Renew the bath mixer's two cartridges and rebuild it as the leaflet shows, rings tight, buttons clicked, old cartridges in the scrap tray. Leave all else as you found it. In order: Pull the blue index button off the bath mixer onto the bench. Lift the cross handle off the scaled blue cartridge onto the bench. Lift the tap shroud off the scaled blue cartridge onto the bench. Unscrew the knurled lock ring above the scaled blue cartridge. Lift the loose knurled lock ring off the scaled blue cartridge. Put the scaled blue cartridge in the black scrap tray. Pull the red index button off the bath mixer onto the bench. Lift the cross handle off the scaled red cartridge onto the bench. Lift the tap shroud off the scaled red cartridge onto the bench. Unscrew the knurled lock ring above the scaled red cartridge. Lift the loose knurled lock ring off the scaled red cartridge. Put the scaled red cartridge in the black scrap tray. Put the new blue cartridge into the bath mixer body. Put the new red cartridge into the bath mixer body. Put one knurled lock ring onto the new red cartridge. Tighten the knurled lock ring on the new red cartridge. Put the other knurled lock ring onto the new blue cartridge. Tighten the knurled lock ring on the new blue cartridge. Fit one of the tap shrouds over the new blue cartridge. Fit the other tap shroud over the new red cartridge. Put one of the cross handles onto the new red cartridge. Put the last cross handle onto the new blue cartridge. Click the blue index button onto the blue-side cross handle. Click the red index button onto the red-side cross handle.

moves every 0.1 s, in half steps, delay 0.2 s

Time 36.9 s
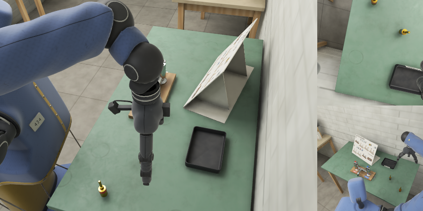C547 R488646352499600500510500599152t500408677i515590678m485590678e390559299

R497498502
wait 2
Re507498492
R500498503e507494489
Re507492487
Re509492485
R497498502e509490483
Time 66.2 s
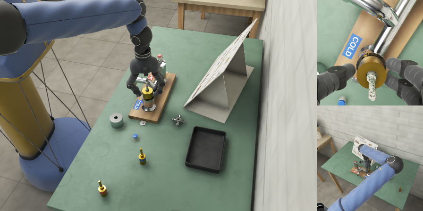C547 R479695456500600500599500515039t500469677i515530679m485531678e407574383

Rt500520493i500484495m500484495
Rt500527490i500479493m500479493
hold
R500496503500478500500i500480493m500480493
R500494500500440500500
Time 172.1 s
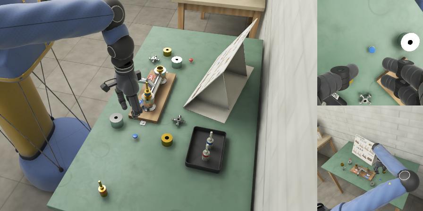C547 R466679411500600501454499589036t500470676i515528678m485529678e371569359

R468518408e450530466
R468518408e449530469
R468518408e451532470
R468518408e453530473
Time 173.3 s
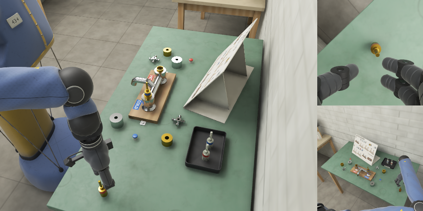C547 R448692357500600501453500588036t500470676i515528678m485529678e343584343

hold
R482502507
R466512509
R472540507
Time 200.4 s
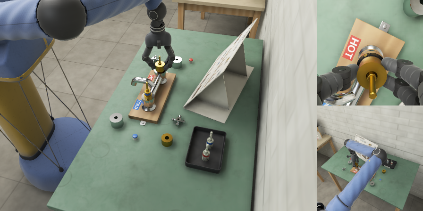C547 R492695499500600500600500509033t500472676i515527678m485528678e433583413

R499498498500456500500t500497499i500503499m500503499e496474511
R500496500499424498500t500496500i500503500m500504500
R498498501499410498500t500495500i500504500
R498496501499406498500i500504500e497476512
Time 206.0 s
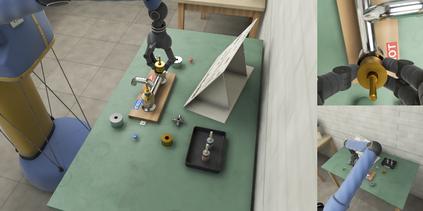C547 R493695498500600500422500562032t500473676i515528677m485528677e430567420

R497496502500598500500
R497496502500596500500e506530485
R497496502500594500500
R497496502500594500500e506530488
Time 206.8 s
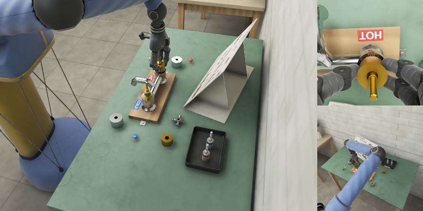C547 R492695498500600500555500584032t500473676i515528678m485528677e432580414

R498496504500592500500
R498496504500592500500e505526493
R498496501500578500500
R498496501500542500500
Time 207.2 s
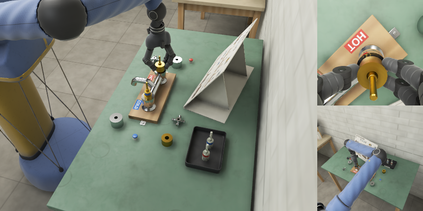C547 R492695499500600500596500527032t500473676i515528678m485528677e433586412

hold
hold
Rt500522492i500482495m500482495e498488504
Rt500509497i500492498m500492498e497480505
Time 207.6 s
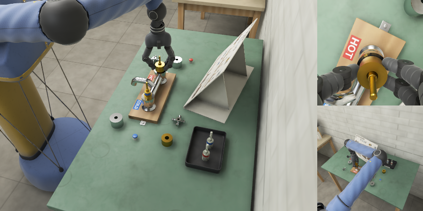C547 R492695499500600500600500508032t500473676i515528678m485528677e434588412

Rt500499500i500501500m500501500e497478505
R498496501500490500500t500498500i500502500m500502500e496476508
R498498501500456500500t500498500i500503500m500503500e496478508
R499498498500422500500t500497500i500503500m500504500
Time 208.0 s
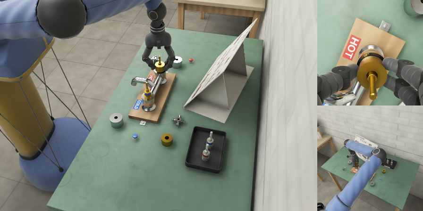C547 R492695499500600500599500511037t500471676i515530678m485530678e433582413

R500496500499408498500t500495500i500504500m500505500e496478508
R498498501499406498500t500495500m500502500
R500496503500408500500t500497500i500501500e496476511
R500496500500408500500
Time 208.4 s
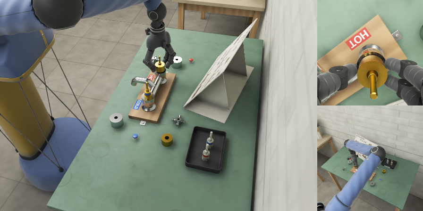C547 R492695498500600500572500569046t500466676i515534678m485534678e432577415

R501498502500408500500e496476511
R500498503499412498500
R500496503499416498500e501492507
R500496503500414500500
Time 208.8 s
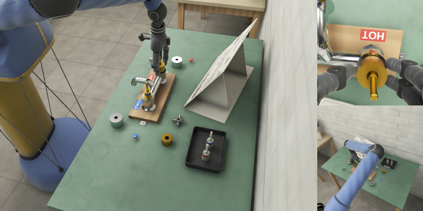C547 R493695498500600500511500599047t500465677i515534678m485534678e430571418

R501498502500408500500
R501498502499404498500e498476520
R501496504499402498500
R499496506499402498500e496472524
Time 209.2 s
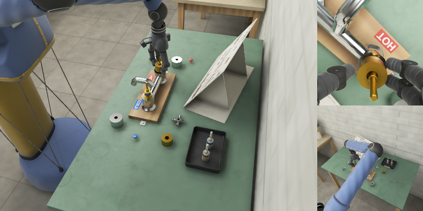C547 R493695498500600500444500583047t500465677i515534678m485534678e430567420

R498496504500402500500
R498498504500404500500e496472524
R501498504499404498500
R498498504499402498500
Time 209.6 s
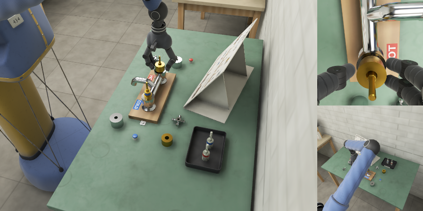C547 R494695499500600500402500522047t500465677i515534678m485534678e428559425

R497496505500402500500e494472528
R497496505500402500500
R498496504499402498500
R497498502499400498500e494470531
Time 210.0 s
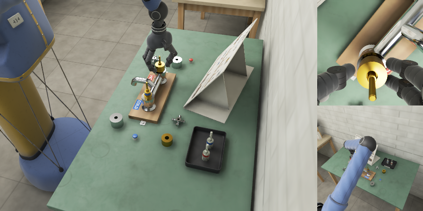C547 R493695499500600500414500449047t500465677i515534678m485534678e427552432

R497496502500400500500
R495496504500398500500e492472535
R495498504500398500500
R497498502500398500500
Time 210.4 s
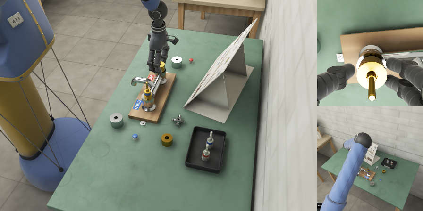C547 R493695499500600500475500403047t500465677i515534678m485534678e424544440

R497496502500398500500e491472540
R496498501499398498500
R496496501499408498500
R497496500500446500500
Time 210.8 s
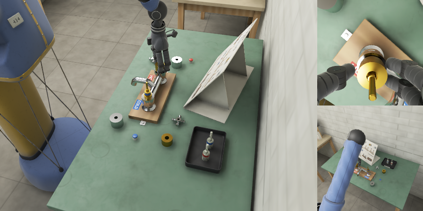C547 R493695500500600500551500414047t500465677i515534678m485534678e422537449

hold
hold
hold
R498498504
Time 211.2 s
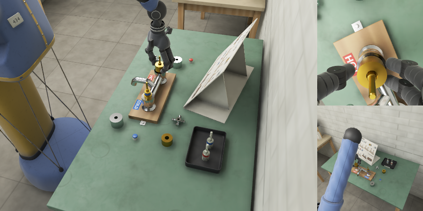C547 R492695499500600500570500429047t500465677i515534678m485534678e421536451

hold
R497498505
R497496505
hold
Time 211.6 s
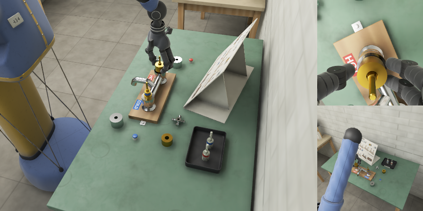C547 R492695499500600500570500428047t500465677i515534678m485534678e421536451

hold
Rt500501500i500499500
Rt500509500i500495500m500491500
Rt500505500m500490500e509514485
R500498503500502500500t500505500i500495500m500501500
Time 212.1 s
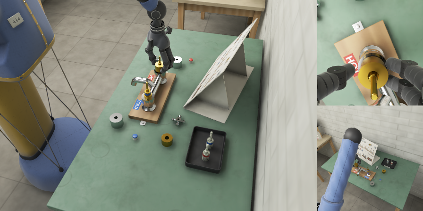C547 R492695500500600500570500428043t500467677i515532678m485533678e421536451

R498500504500510500500i500498499m500497499e514526469
R497498505500546500500t500512496i500492498m500490497e524560427
R498498501500584500500t500521492i500483495m500481495e525570419
R500498500500600500500t500524490i500479493m500476492
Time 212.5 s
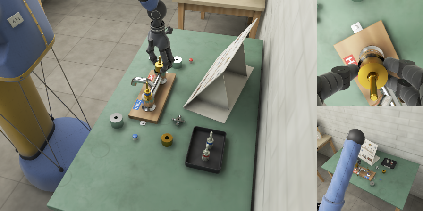C547 R492695500500600500558500418035t500473676i515530678m485532678e423542442

R498498504500602500500m500478493
R498498504500600500500t500525490i500480494m500478493
R497498502501600502500e513538472
R497498502501600502500
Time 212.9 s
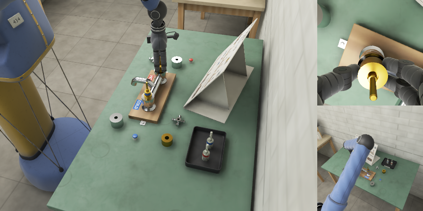C547 R493695500501600500485500401032t500474676i515528677m485529678e426552432

R497498502500598500500
R495498504500598500500
R495498504501598502500e511538478
R495498504501598502500
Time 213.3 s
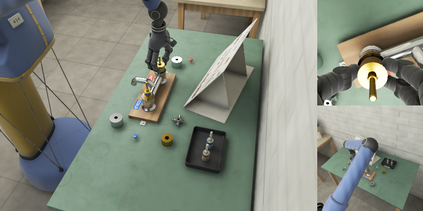C547 R494695499500600500421500438032t500474676i515528678m485529678e428560426

R495498504500598500500
R495498504500598500500e509536480
R495498504501598502500
R495498504500598500500
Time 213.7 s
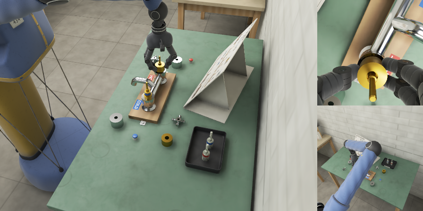C547 R494695499500600500400500509032t500473676i515527678m485529678e430566421

R495498504500598500500e508534484
R497498505501598502500
R497498505501596502500
R497498505502596499500e506530488
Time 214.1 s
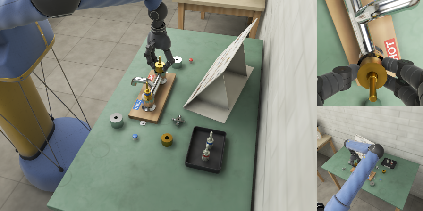C547 R493695498500600500433500574032t500473676i515527677m485529678e431573417

R497498505500594500500
R497498505500594500500
R497498505500588500500
R497498505500556500500e502516493
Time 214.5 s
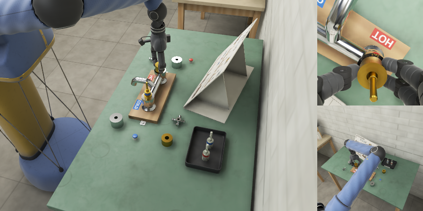C547 R493695498500600500498500600032t500473676i515527678m485529678e432580414

R499498506502522499500
hold
R502498503500504500500i500484494
R502498503500510500500
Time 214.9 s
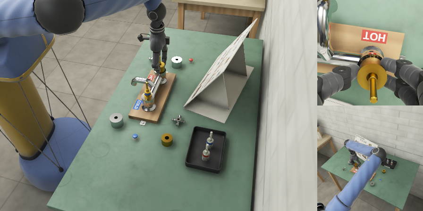C547 R492695498500600500522500598032t500473676i515525677m485529678e432581413

R501498504500544500500
R501498504500578500500
R504496502500564500500t500526489i500488496m500477493
Ri500488495
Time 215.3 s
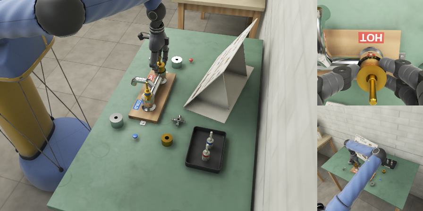C547 R491696499500600500548500588030t500473676i515521676m485531678e433584413

R510496497499510498500
hold
R509496495500508500500e498492501
R509496495500530500500e495472507
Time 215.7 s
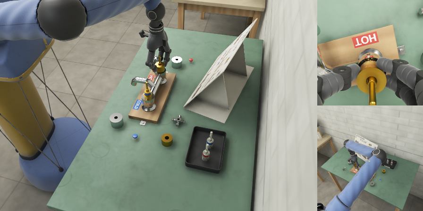C547 R491696500500600500558500582029t500473676i515519676m485531678e433586413

R509496495499556498500e491452515
R511494494499548498500e492460512
R511494491499524498500e495482504
Rt500522491i500495498m500476493
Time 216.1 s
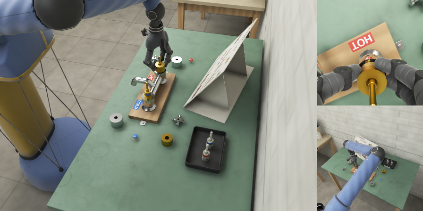C547 R490696501499600500576500564026t500475675i515515674m485532678e432578416

hold
Rt500518493i500497498m500480495
Rt500508497i500499499m500492498
R511494488499504498500t500499500i500501500m500501500
Rt500498500i500502500m500501500
R511492488499504498500t500497500i500504500m500502500
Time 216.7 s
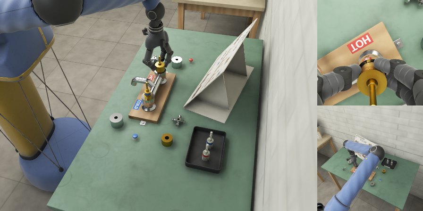C547 R490696501500600500577500563027t500474675i515515675m485533678e432577416

R511478488499502498500t500497500i500505500m500503500
R511458488499498498500t500492501i500518502m500507500e485460504
R507432489500488500500t500492501i500519502m500505500e474426513
R499414493500476500500t500493501i500515501m500501500e469422512
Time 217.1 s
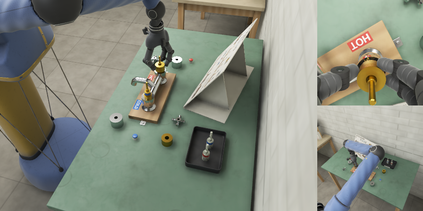C547 R492692499500600500576500564041t500469676i515527677m485537679e431573416

R497412474499468498500t500497501i500507501m500497500
R501426443499462498500t500499500i500500501
R507450415498460501500i500497500
R510480400498460501500e462482456
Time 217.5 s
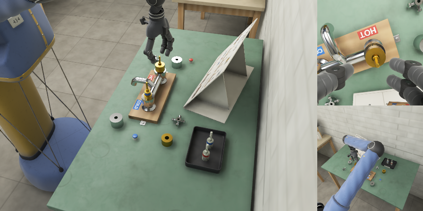C547 R492675492501600500559499581053t500463677i515539678m485537679e422558413

R509502399498462501500e465494453
R507514400500462500500e472510448
R506524401500460500500e476526445
R506530401497460500500
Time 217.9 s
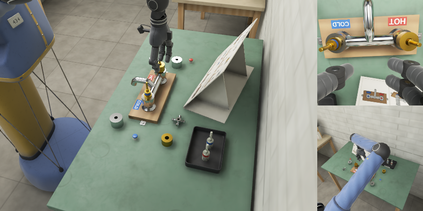C547 R495675469500600501532499595051t500463676i515537678m485537679e413557402

R507536403497462500500
R506538405499462498500
R505542404499460498500
R505544407497460500500
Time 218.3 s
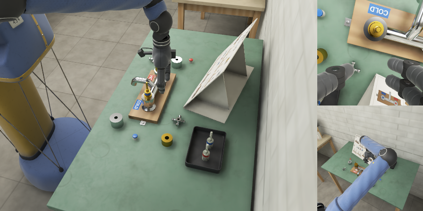C547 R496683447500600501502499600051t500463676i515537678m485537679e408562391

R506548411497462500500e491552456
R506552411499462498500e491566451
R506556414499462498500e490556459
R503556421499464498500e494560464
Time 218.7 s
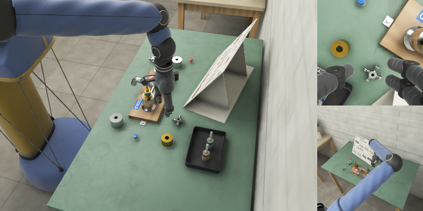C547 R498694426500600501472499596051t500463676i515537678m485537679e405571382

R502548442499474498500e496552473
R501538466497486500500e503534488
R499520486497494500500
hold
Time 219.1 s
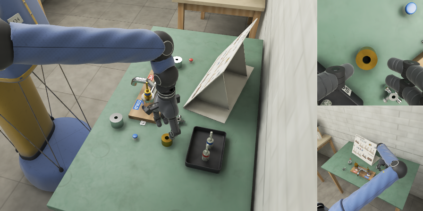C547 R499706412499600501453499588051t500463676i515537678m485536679e404581376

hold
hold
R498498501
hold
